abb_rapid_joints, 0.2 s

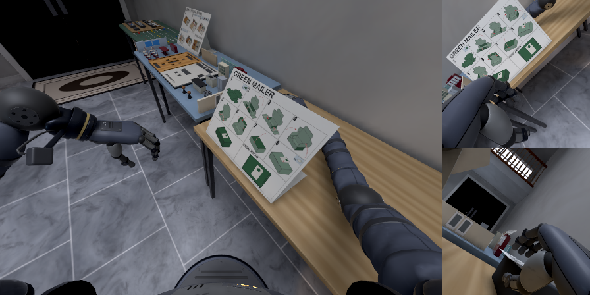R joints 45 25 -13 45 126 -45 -96, 769 -274 857, 68 51 -52, 42 31 85, 42, tips 15 18 124, 21 76 125, 4 75 125, -12 76 122, -27 78 109. L joints 37 68 -18 130 100 -78 -15, 392 216 954, 3 -6 -100, -40 91 -7, 45, tips 15 -17 125, 21 -77 125, 4 -77 125, -13 -78 122, -27 -80 109. Torso joints 593. Base. Head 0 49. Camera 128 0 1302, 66 0 -75, 0 -100 0
T_ROB_R: MoveAbsJ [44.8,25.1,-13.4,45.1,125.7,-45.5,-96.5], vmax, fine, tool0;
T_ROB_R: g_MoveTo 42.3;
T_ROB_R: Set_thumb [15.1,18.1,124.3];
T_ROB_R: Set_index [21.0,75.7,125.3];
T_ROB_R: Set_middle [4.3,75.2,125.3];
T_ROB_R: Set_ring [-12.4,76.1,121.8];
T_ROB_R: Set_little [-27.4,78.3,109.3];
T_ROB_L: MoveAbsJ [36.8,67.5,-18.0,129.5,99.5,-77.5,-14.9], vmax, fine, tool0;
T_ROB_L: g_MoveTo 45.3;
T_ROB_L: Set_thumb [15.2,-16.7,124.6];
T_ROB_L: Set_index [21.2,-77.1,125.2];
T_ROB_L: Set_middle [3.7,-76.8,125.3];
T_ROB_L: Set_ring [-12.6,-78.0,122.0];
T_ROB_L: Set_little [-27.4,-79.8,109.1];
Set_torso [593.3];
Set_base [0.0,0.0,0.0];
Set_head [0.1,48.6];

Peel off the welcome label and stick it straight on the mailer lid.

T_ROB_R: MoveAbsJ [47.3,23.4,-13.6,41.3,125.1,-45.8,-97.9], vmax, fine, tool0;
T_ROB_R: g_MoveTo 42.5;
T_ROB_R: Set_thumb [15.2,17.8,124.3];
T_ROB_R: Set_index [21.0,75.8,126.1];
T_ROB_R: Set_ring [-12.4,76.0,121.8];
T_ROB_R: Set_little [-27.3,78.1,109.3];
T_ROB_L: MoveAbsJ [36.9,67.5,-18.1,129.6,99.5,-77.6,-14.8], vmax, fine, tool0;
T_ROB_L: g_MoveTo 44.7;
T_ROB_L: Set_thumb [15.4,-16.7,124.6];
T_ROB_L: Set_index [21.2,-77.3,125.3];
T_ROB_L: Set_ring [-12.6,-77.8,121.9];
T_ROB_L: Set_little [-28.0,-79.4,109.0];
Set_base [0.2,0.0,0.0];
